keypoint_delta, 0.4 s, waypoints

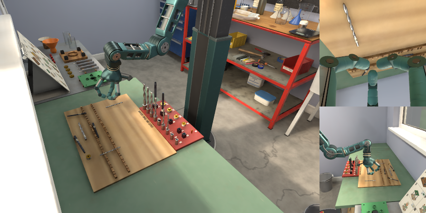R -248 577 833, -26 90 -34, -6 -37 -93, 16, tips 0 -16 136, 15 8 136, -14 8 136. Base. Camera 657, 1 60 80, 100 -1 0

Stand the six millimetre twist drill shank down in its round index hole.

R517500512539511563571535574t500500500i500500500m500500500 B500500500
